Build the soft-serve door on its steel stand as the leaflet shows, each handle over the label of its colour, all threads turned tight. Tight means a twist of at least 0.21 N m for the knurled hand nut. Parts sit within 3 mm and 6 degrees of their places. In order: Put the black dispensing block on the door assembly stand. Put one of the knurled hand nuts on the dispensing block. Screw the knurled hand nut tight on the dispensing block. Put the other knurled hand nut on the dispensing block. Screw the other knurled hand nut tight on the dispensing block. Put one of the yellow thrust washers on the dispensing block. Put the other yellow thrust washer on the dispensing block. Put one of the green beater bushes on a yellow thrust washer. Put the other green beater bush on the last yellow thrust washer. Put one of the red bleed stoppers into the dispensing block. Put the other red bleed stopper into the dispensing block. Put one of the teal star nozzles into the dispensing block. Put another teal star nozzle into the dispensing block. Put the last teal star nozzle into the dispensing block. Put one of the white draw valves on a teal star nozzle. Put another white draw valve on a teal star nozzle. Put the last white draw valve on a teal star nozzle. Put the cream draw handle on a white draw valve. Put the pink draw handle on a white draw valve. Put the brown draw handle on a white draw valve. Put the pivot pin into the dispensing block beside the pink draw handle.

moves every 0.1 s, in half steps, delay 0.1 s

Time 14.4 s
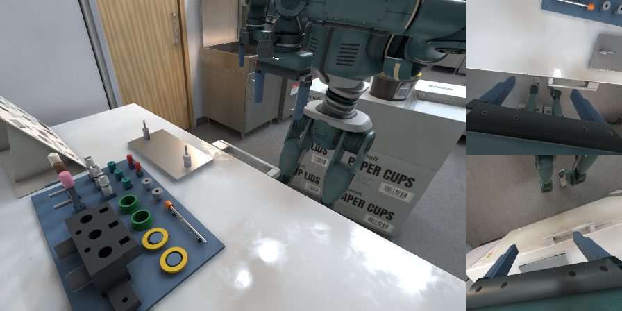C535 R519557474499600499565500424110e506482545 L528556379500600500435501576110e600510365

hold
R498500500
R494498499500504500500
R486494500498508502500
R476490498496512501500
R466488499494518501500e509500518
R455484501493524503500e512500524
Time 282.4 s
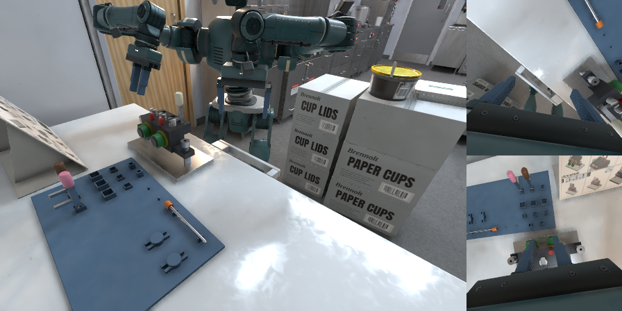C535 R425564424472591468425500567033e388522492 L509569400501600500402501522110e575523433

R404532479502500498500
R404532477
R406532477502500498503
R404532477502500498500
R406532477502500498500
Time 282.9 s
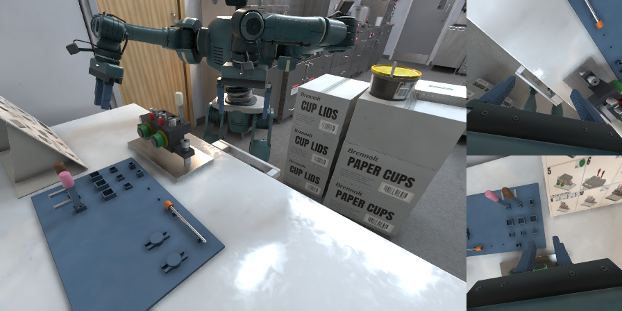C535 R398573417474592471425500567036e381529501 L509569400501600500402501522110e575523433

R410530480
R418528481500500498500
R438520484
R459512490500500500500
R483504495
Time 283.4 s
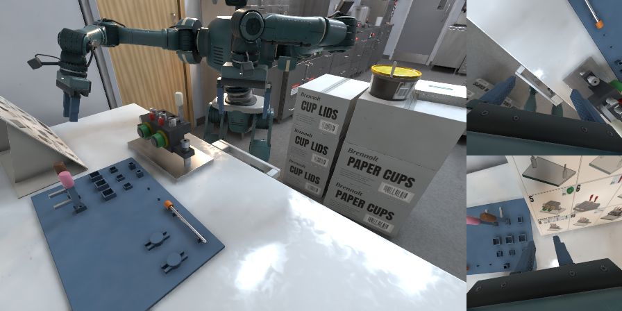C535 R377581412476593472425500567036e379534502 L509569400501600500402501522110e575523433

hold
hold
hold
R500500500
B501502505
B504505518
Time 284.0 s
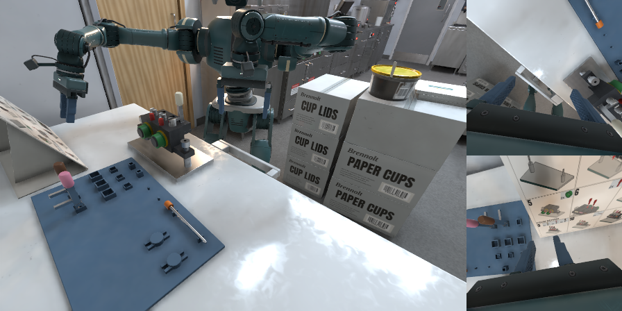C535 R375581412475593472425500566036e379535502 L509569400501600500402501522110e575523433

R502500498 B507510536
B510514550
B512517558
B512517558
B510514551
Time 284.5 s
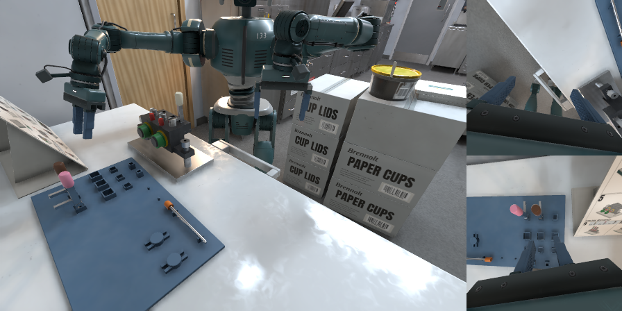C535 R403581385480593468415500553036e390535478 L537569395501600500400501505110e594523438

B507510538
B503505520
hold
hold
hold
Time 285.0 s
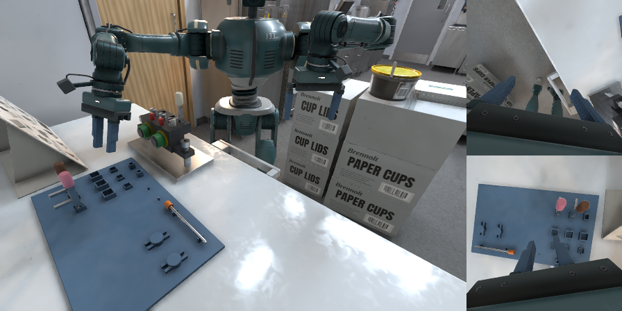C535 R421581372483593467411500545036e402535460 L553569396500600500400500496110e608523445

hold
hold
hold
R496502497
R474506488
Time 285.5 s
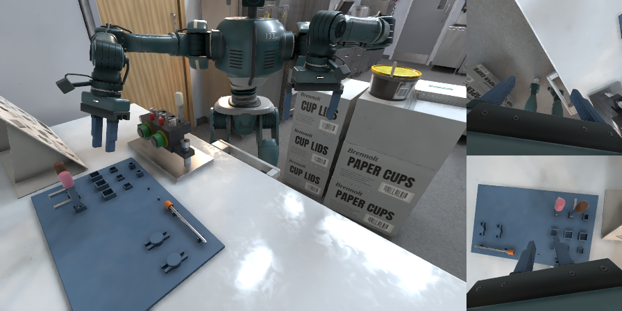C535 R420581372483593467411500545036e401535460 L553569396501600500400501496110e608523445

R449512476502500498500
R431520465504500499500
R421522459
R436516470502500500500
R458508481
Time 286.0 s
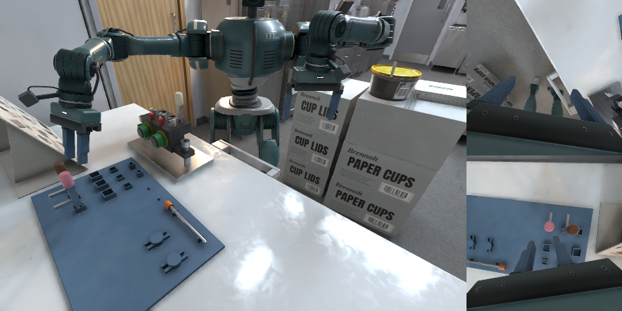C535 R404585364484594469411500545036e404537457 L553569395501600500400501496110e608523445

R481504491500500500500
hold
hold
R498500500
hold
hold
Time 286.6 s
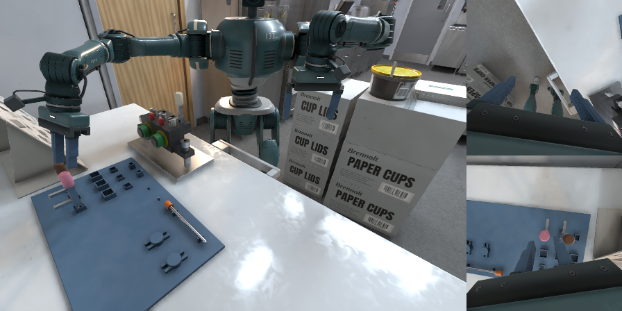C535 R401586362485594469411500545036e406538454 L553569396501600500400501496110e608523445

hold
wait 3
R497516493500498498500
R494534489
R494544485500498500500
R494544485
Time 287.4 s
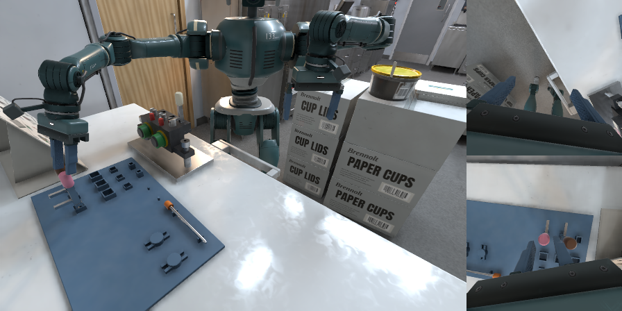C535 R400591361486594469410501544036e407539453 L553569396501600500400501496110e608523445

R495534491
R497522493
R499510496
hold
hold
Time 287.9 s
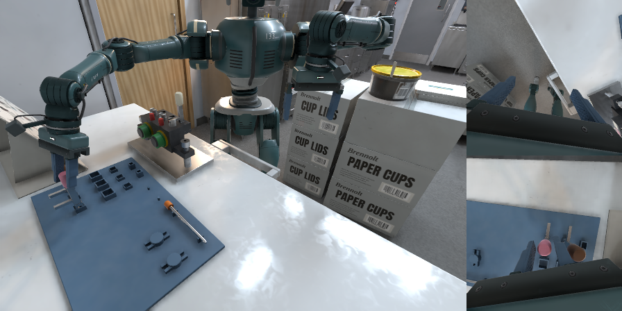C535 R399598358486594469410500543036e409543451 L553569396501600500400501496110e608523445

R500500500500500500464
hold
hold
hold
hold
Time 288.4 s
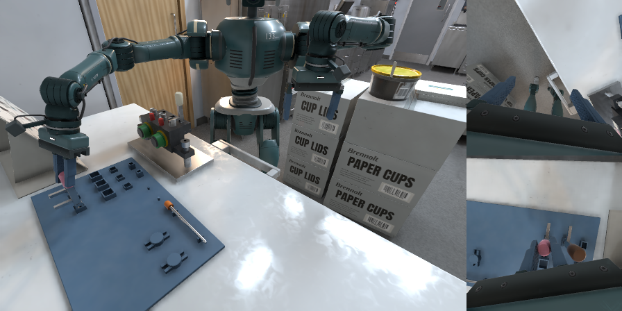C535 R399598358486594469410500544023e409543451 L553569396501600500400501496110e608523445

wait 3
R500478502
R505456505
R527448520500496500500
R553454539500494500500
R569460551500492498500
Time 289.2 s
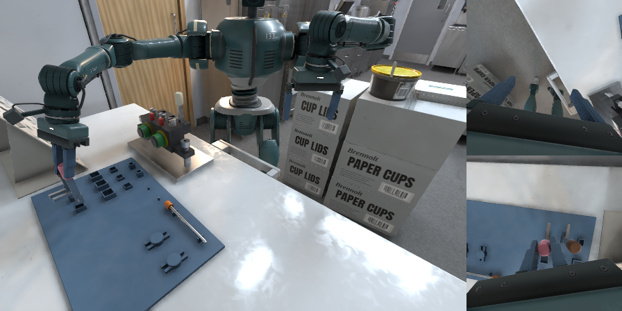C535 R401591361486594469409500542023e407540453 L553569395501600500400501496110e608523445

R576466557500492498500e469480540
R578468559500492500500
R580468559502490500500
R578468557502490498500
R578470557502492498500
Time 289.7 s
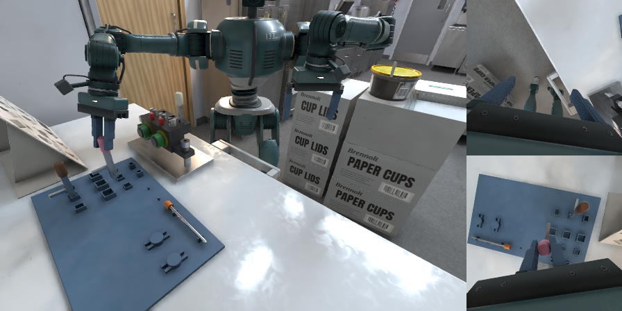C535 R422581376488594467406500535023e399535463 L553569396501600500400501496110e608523445

R576470557500492498500
R569472553500492500500
R551478538502494500500
R535484524
R517494511500498498500
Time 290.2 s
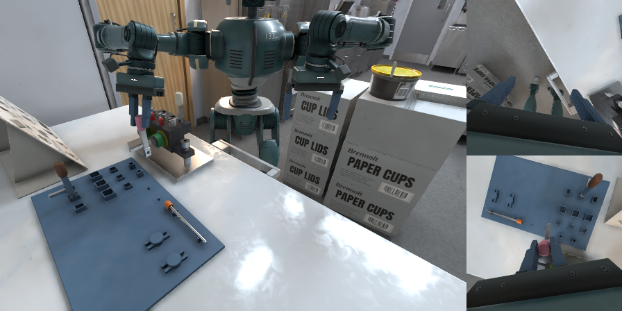C535 R440573390490594467404500528023e398533465 L553569396501600500400501496110e608523445

R505498505
hold
hold
B500500499
B499499490
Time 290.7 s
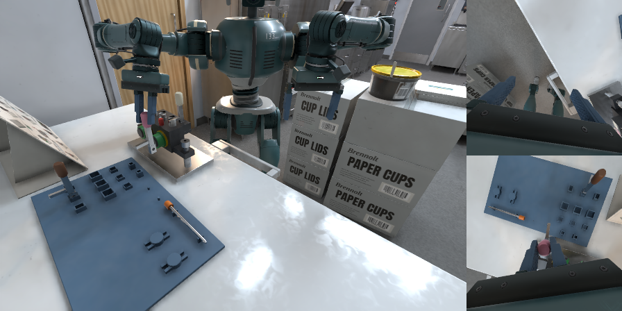C535 R442572392491594467404501527023e398533465 L553569395501600500400501496110e608523445

B497496473
B495494456
B494493445
B493493441
B494493445
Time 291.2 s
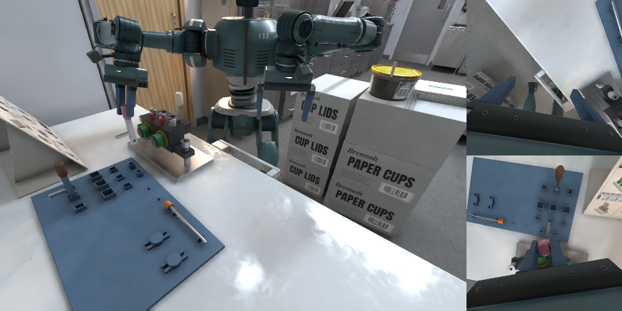C535 R421573406487594469409501541023e390533482 L531569394501600500401501510110e595523436

B495494455
B497496471
hold
hold
hold
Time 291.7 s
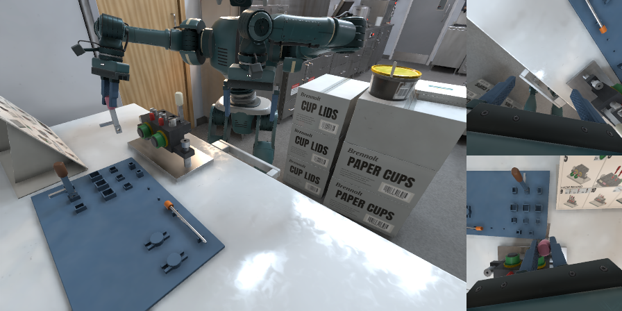C535 R406572421483594470414501551023e382533504 L514569396501600500402501522110e579523428

hold
hold
R504470501500498500500
R512438504500496500500
R536426514500492500500
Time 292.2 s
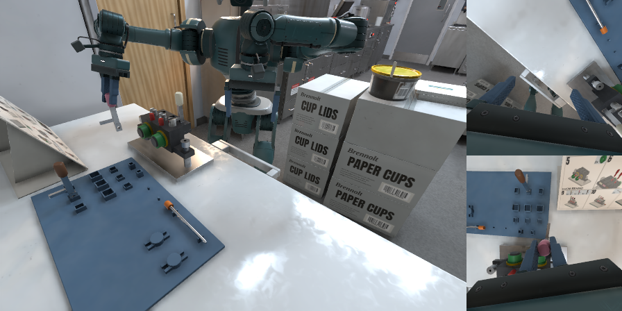C535 R407568420484594470413501550023e383532503 L514569395501600500402501522110e580523429

R561432524500490500500
R582458533500492500500
R595486539500492500500
R599500542500494500500e513480480
R601506542500494500500e518476473
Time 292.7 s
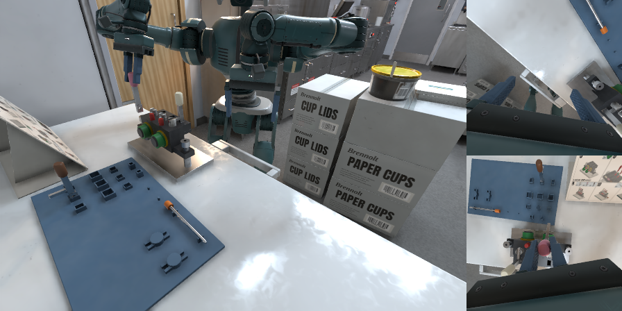C535 R427556429485594469410500543023e385526499 L514569395501600500402501522110e580523429

R597512542502494500500e521478467
R584516535502494498500
R550524520500496498500
R519530509
R504520503
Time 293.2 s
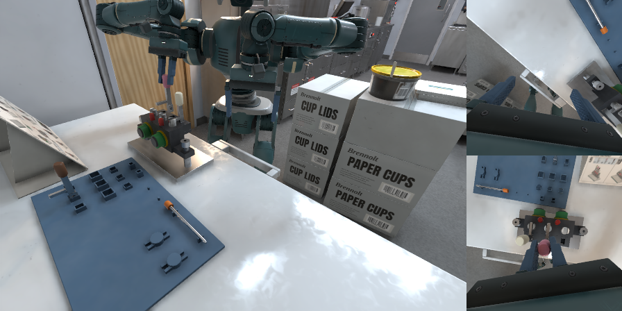C535 R447561437487594468408500539023e390521492 L514569395501600500402501522110e580523429

R500506500
hold
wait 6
R500506498
R500510498500498500500
R500510498
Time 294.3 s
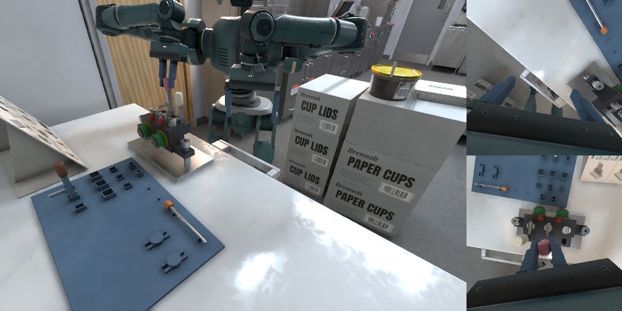C535 R448563437487594468408501539023e390523491 L514569395501600500402501522110e580523429

R500506500
R500504500
R500504500
R500506500
hold
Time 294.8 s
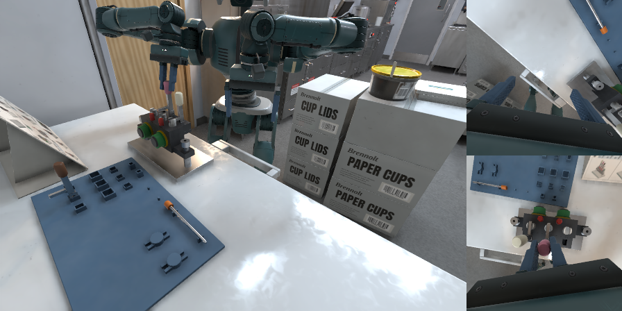C535 R448566437487594468408501538023e390524491 L514569395501600500402501522110e580523429

hold
R500500500
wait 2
R500514502
R500528502
R500528500
